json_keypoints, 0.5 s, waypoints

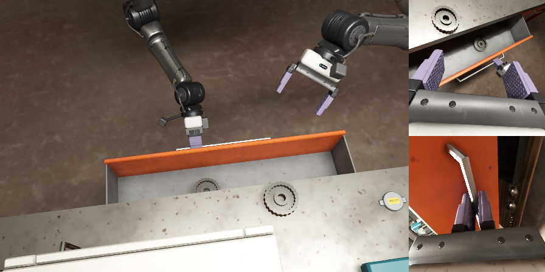R 393 -170 775, 83 0 -55, -55 0 -83, 10. L 442 83 1109, 55 -55 -63, -56 -80 22, 94. Camera 840 -172 1827, -42 3 -91, 12 99 -2
{"right": {"points": [293.0, -170.8, 841.7, 401.0, -170.4, 787.4, 384.6, -170.5, 762.9]}, "left": {"points": [376.7, 149.8, 1184.3, 410.3, 37.7, 1121.4, 474.2, 128.8, 1096.6]}}

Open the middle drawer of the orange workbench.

{"right": {"points": [171.8, -171.6, 842.1, 277.1, -170.9, 783.7, 265.8, -170.9, 766.8]}, "left": {"points": [360.9, 109.5, 1070.8, 377.8, -1.9, 1000.4, 463.6, 72.9, 994.9]}}
